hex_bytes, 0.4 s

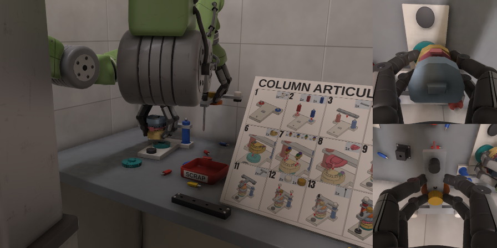R 71 173 976, 10 97 24, -92 0 39, 22, tips 19 -18 147, 18 20 146, -18 19 146, -18 -18 146. L -88 305 1060, -1 100 0, -92 -1 39, 44, tips 19 29 146, 18 -30 146, -18 -36 147, -18 36 146. Base. Camera 364, 0 25 97, 100 -1 0

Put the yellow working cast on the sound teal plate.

800800800800800800F2C7F08017FF81A80B80D81A7FF80081A7FF8007F676A839811807812C5B800800800800800800800800800800800800800800800
